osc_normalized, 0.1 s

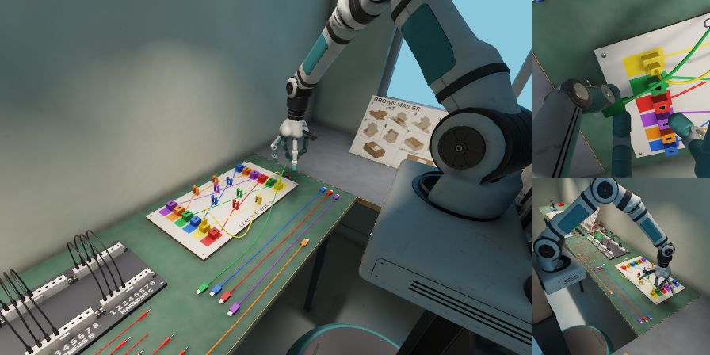R 524 -296 895, -2 2 -100, 97 23 -1, 42, tips 0 -16 147, 111 -36 129, 34 46 147, -7 11 147, -112 -37 129. Base. Camera 162 532 1367, 41 -74 -54, -85 -52 7

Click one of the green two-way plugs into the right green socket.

[0.131, 0.028, -0.011, 0.000, 0.000, 0.000, 0.66, 0.000, 0.000, 0.000, 0.000, 0.000, 0.000, 0.000, 0.000, 0.000, 0.000, 0.000, 0.000, 0.000, 0.000, 0.000, 0.000, 0.000, 0.000]
